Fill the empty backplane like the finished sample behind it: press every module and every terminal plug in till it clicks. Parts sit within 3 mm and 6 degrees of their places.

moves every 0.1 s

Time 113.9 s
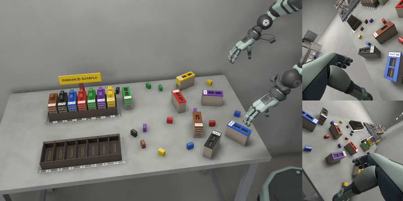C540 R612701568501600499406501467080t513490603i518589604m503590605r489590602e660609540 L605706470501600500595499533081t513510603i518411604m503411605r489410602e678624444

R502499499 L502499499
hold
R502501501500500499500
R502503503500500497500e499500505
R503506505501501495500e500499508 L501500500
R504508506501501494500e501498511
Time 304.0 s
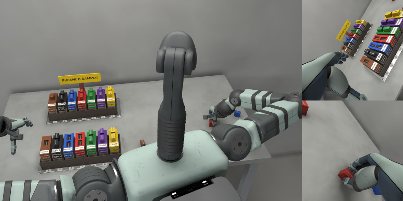C540 R572749508500600500491500600012t513526604i520551605m505551605r491534553e624668444 L387699435500600500488500401081t513527593i518395593m504394595r489394591e392656346

R500499499i499494498m500494498r500500498
Rr500500498
Rr500500498
R497493498500499500500
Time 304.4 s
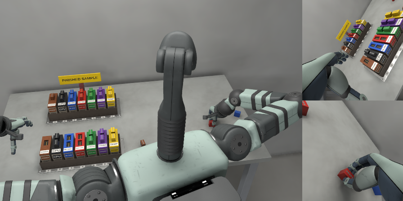C540 R572748508500600500491500600012t513526604i519550605m506550605r491534550e623668444 L387699435500600500488500401081t513527593i518395593m504394595r489394591e392656346

R492481497500497500500r500501498
R478472494500493500500e496490505
R461470489500487500500e486473517
R447474485500483500500i500495499m499495498r500501498
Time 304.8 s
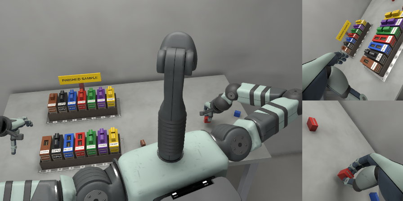C540 R563739506500600500480500598012t513526604i519550605m506550605r491535549e621663447 L387699435500600500488500401081t513527593i518395593m504394595r489394591e392656346

R440479484500481500500
R438485483500480500500
R438487483500480501500
R438487483499480501500
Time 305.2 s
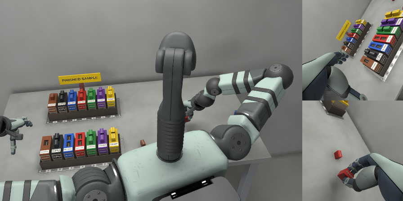C540 R538732499501600500454500589012t513526604i520550605m505550605r491535547e606647459 L386699435500600500488500401081t513527593i518395593m504394595r489394591e392656346

R438487484500480501500
R438487484500480501500e453484520
R439487483500480501500e454487516
R439487483500480500500e453488513
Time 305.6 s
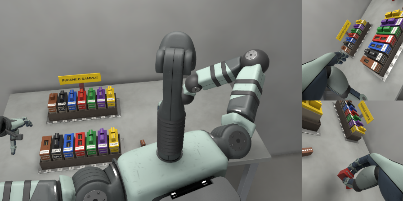C540 R512727492500600500431500572012t513526604i520550605m505550605r491535547e586638467 L386699435500600500488500401081t513527593i518395593m504394595r489394591e392656346

R439486484500480500500e452490510
R439487483500481501500e453493508
R439487483500481501500e453495505
R440487483500480500500e453498503
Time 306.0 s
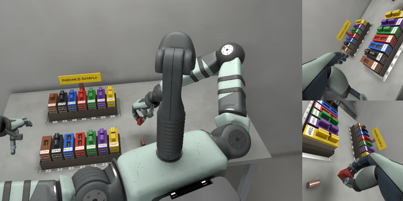C540 R486722485500600500413500550012t513526604i520550605m505550605r491535547e566635470 L386699435500600500488500401081t513527593i518395593m504394595r489394591e392656346

R440487484500480500500
R440487484500480501500
R440487483500480501500
R440488483500480501500
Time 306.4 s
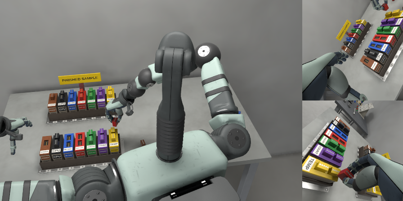C540 R460717478501600500403501522012t513526604i520550605m505550605r491535547e546635469 L386699435500600500488500401081t513527593i518395593m504394595r489394591e392656346

R441491483500481501500
R441497483500481501500
R442505484500481500500
R452514487501484500500
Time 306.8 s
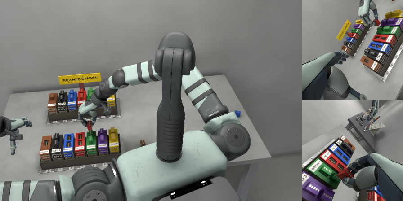C540 R435716471501600499400501494012t513526604i520550605m505550605r491535547e524641463 L386699435500600500488500401081t513527593i518395593m504394595r489394591e392656346

R470522492501490501500
R487519496500495501500
R498509499
hold
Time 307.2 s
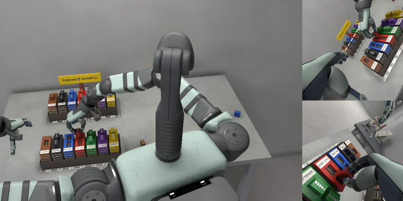C540 R426723469501600500401501484012t513526604i520550605m505550605r491535547e515649460 L386699435500600500488500401081t513527593i518395593m504394595r489394591e392656346

hold
hold
hold
R502500500
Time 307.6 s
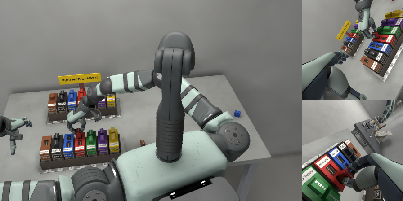C540 R426723469501600500401501484012t513526604i520550605m505550605r491535547e515649460 L386699435500600500488500401081t513527593i518395593m504394595r489394591e392656346

hold
R503499500
hold
hold
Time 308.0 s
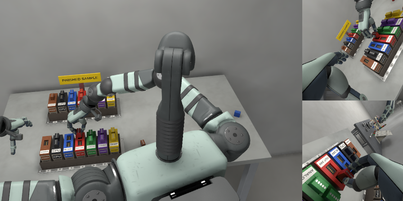C540 R427723470501600500401501484012t513526604i520550605m505550605r491535547e515649460 L386699435500600500488500401081t513527593i518395593m504394595r489394591e392656346

hold
R501502501500499503500
R501505503500499505500
R502505503
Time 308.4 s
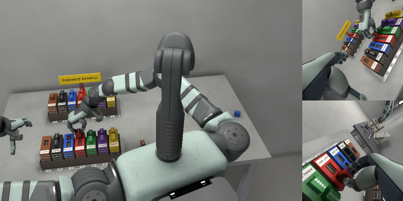C540 R426724470496600500401497483012t513526604i520550605m505550605r491535547e516650461 L386699435500600500488500401081t513527593i518395593m504394595r489394591e392656346

R502504501
R502503499
R501503498
R501504499
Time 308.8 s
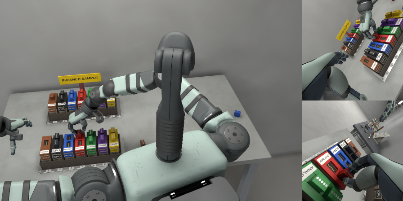C540 R426726470496600500401496483011t513526604i520550605m505550605r491535547e516651462 L386699435500600500488500401081t513527593i518395593m504394595r489394591e392656346

R502505500
hold
hold
R501502499500500500500
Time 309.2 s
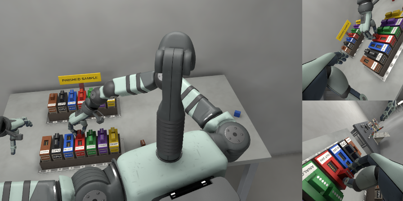C540 R426727471496600500401496483011t513526604i520550605m505550605r491535547e516652462 L386699435500600500488500401081t513527593i518395593m504394595r489394591e392656346

hold
R502502499t500514496i499493498m500493497
R502503499501500501500t503529487i497486493m499486492r500500501
R502504498502500501500t506542474i496478489m499479487
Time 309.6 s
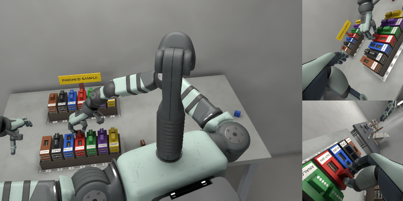C540 R426727470495600501402495483010t512526604i519549605m504549604r491535547e516652462 L386699435500600500488500401081t513527593i518395593m504394595r489394591e392656346

R502507499t507543471i496477488m499478486
R501510499501500500500t508543471r500501500
R501514499
R501517499i496477488r500501499
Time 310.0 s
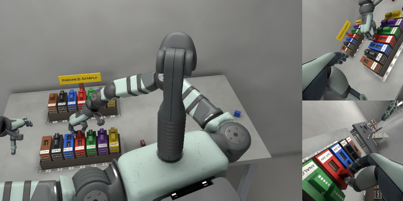C540 R426728471494600502402494484009t511528603i519549605m505549604r491536547e516652462 L387699435500600500488500401081t513527593i518395593m504394595r489394591e392656346

R502517498t509543471
R502516498
hold
hold
R501507499t503525489i497488495m499488494e500507502
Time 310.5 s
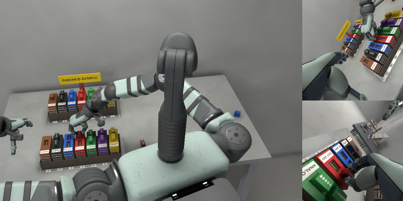C540 R426729470494600502402494484009t512527603i520548605m505549604r491537547e516653462 L387699434500600500488500401081t513527593i518395593m504394595r489394591e392656346

R501501499t499500500i499500500m500499500
R501501500t500499500i500501500m500501500
R502500500
Rt500501499i501501500m500501500
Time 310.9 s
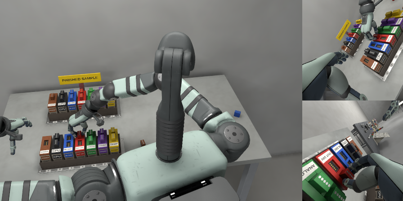C540 R426729471495600502402495483014t512524604i520550605m505550604r491537547e516653463 L386699435500600500488500401081t513527593i518395593m504394595r489394591e392656346

Ri500501500m500501500
R502498499t500497500i500505500m500505500
R502496499t501493500i500511500m500510500r500499504
R504486500500502500500t501493501i500509501
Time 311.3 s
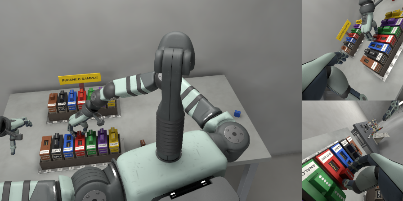C540 R426728470495600502402495483021t512521604i520555605m505555604r491536548e517653463 L386699435500600500488500401081t513527593i518395593m504394595r489394591e392656346

R509476502500504500500t501497501m500505501r500499504
R522475508500511500500r500499504
R536482515500520500500r500499504
R548495520499527499500r500499504
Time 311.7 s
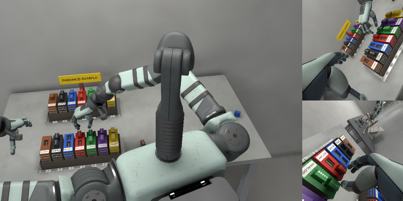C540 R434720474495600503400495499030t513518605i520561606m505561605r491535553e525644465 L386699435500600500488500401081t513527593i518395593m504394595r489394591e392656346

R554507523499530499500
R556513524499531499500
R556514524500531500500e531498510
R556514523500532500500e528501509
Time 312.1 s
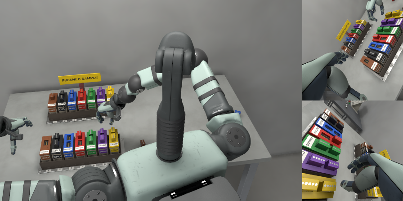C540 R456724484497600503409496542030t513518605i520561606m505561605r491534556e540639470 L386699435500600500488500401081t513527593i518395593m504394595r489394591e392656346

R556515523499532499500
R556514524499531499500
R556514524499531500500
R557514524499532500500
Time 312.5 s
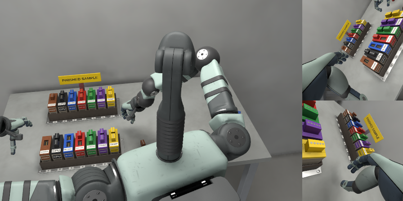C540 R479730494499600503438497578030t513518605i520561606m505561605r491534556e550640472 L386699435500600500488500401081t513527593i518395593m504394595r489394591e392656346

R557514524499532500500
R556514523499532500500e514509505
R556514523499532500500
R556515524499532500500
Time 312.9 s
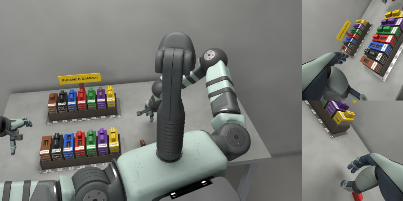C540 R503736504500600501479499598030t513518605i520561606m505561605r491534556e557642474 L386699435500600500488500401081t513527593i518395593m504394595r489394591e392656346

R554513524500530500500
R546511519500525500500
R534508513500519500500
R519504507500511500500
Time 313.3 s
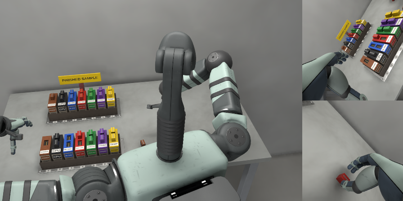C540 R521741513500600500516500599030t513518605i520561606m505561605r491534556e561646475 L386699435500600500488500401081t513527593i518395593m504394595r489394591e392656346

R507501502
hold
hold
hold
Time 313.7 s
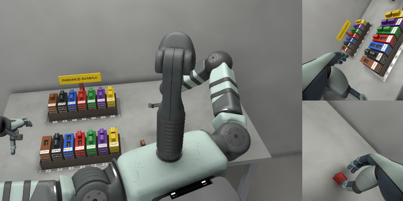C540 R523741513500600500520500598030t513518605i520561606m505561605r491534556e561646475 L386699435500600500488500401081t513527593i518395593m504394595r489394591e392656346

R502509499t500502500i500496500m500498500
R503517499499501501500t500505500i500493500m500495500
R503518499t500505500i500493500m500495500
R502513499t500505500i500493500m500494500
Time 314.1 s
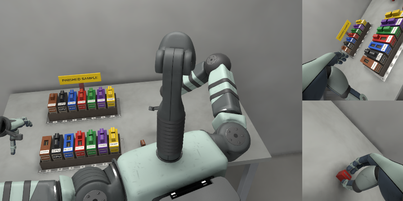C540 R523747513500600499520501598021t513522605i520555606m505557605r491534556e561649476 L386699435500600500488500401081t513527593i518395593m504394595r489394591e392656346

R501508499t500504500i500493500m500494500
Rt500504500i500493500m500494500
R501500499m500494500
Rt500501500i499497499m500498500
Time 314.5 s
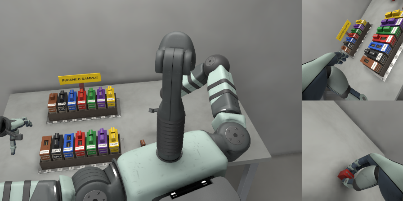C540 R523749513499600499520501598013t513524605i521549607m505551606r491534556e560651477 L386699435500600500488500401081t513527593i518395593m504394595r489394591e392656346

Rt501507498i499495498m500498498r500500499
Rt501512497i498494498m500497498r500500497
Rt501514495i498493497m500495497
Rt501513496
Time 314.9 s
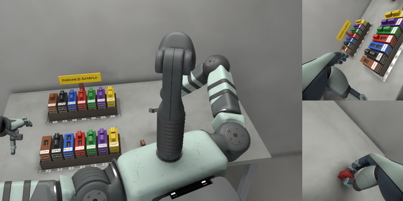C540 R523749513499600499520501598011t512525605i520548606m506550605r491534553e560651477 L386699435500600500488500401081t513527593i518395593m504394595r489394591e392656346

R500493499501499500500r500500498e502499500
R497481497501498500500m499495498r500500498e504490497
R488468492500493500500t502512497r500500498e503481494
R475460485500485500500
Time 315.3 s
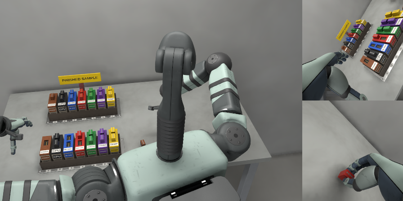C540 R521742512499600500516500599011t512525604i520548606m505550605r491534551e561646476 L386699435500600500488500401081t513527593i518395593m504394595r489394591e392656346

R463460479500478500500r500500498
R456467475500474499500
R452474473500472500500
R450479473500470500500i499493498r500501498e490490495
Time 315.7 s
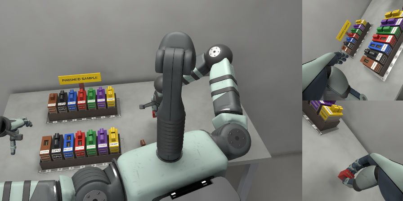C540 R503728502500600500480500598011t512525605i520548606m505550605r491534549e559636471 L386699435500600500488500401081t513527593i518395593m504394595r489394591e392656346

R449482472499469500500e489495496
R449484471500469500500e486497497
R448486470500469501500
R447488470500469501500r500501499
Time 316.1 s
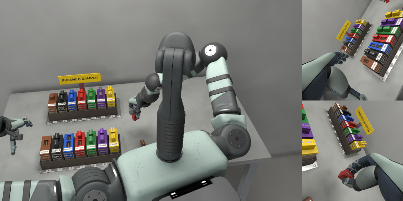C540 R481721490500600500440500580011t512525605i520549606m505550605r491535548e553634470 L386699435500600500488500401081t513527593i518395593m504394595r489394591e392656346

R447488471500469500500
R448488471500469500500
R448488470500469500500
R448489470500468501500e470508496
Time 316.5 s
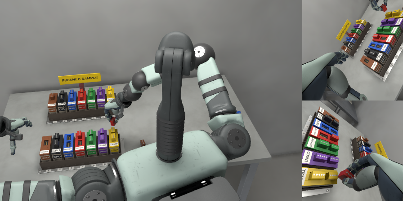C540 R459716478501600500411501545011t512525605i520549606m505550605r491536547e542634467 L386699435500600500488500401081t513527593i518395593m504394595r489394591e392656346

R448488470500468501500e467510494
R449489471500469501500
R452496473500471500500
R458509476500475500500
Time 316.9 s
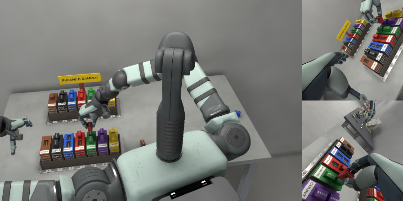C540 R437713466500600500400500502011t512525605i520549606m505550605r491536547e527638463 L386699435500600500488500401081t513527593i518395593m504394595r489394591e392656346

R470521482500482501500
R485527490500490501500
R496522496500496501500
R501511499
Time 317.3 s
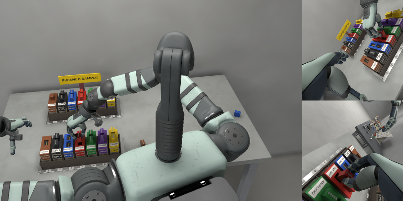C540 R428722461500600500401500484011t512525605i520549606m505550605r491536547e517646461 L386699435500600500488500401081t513527593i518395593m504394595r489394591e392656346

hold
hold
hold
hold
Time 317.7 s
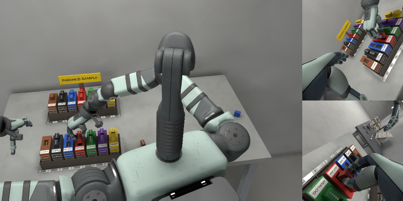C540 R428723461500600500401500484011t512525605i520549606m505550605r491536547e517647461 L386699435500600500488500401081t513527593i518395593m504394595r489394591e392656346

R501502501499504500500
R500505501497508500500
R500507500
R500507500
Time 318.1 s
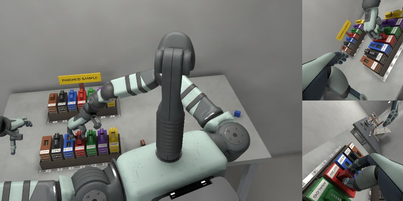C540 R428725461500600497400500491011t512525605i520549606m505550605r491536547e517649461 L386699435500600500488500401081t513527593i518395593m504394595r489394591e392656346

R501507500
R502506499
hold
hold
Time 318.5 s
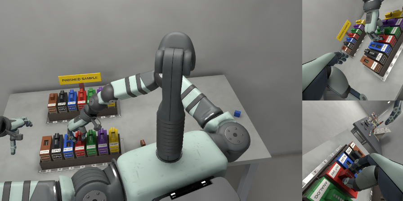C540 R427727461499600497400499491011t512525605i520548606m505550605r491536547e516650461 L387699435500600500488500401081t513527593i518395593m504394595r489394591e392656346

hold
R502504500t503525490i497487495m499490496r500500501
R502505499t506539479i495479490m499483491
R502508499501501500500t508546469i494475486m499479487
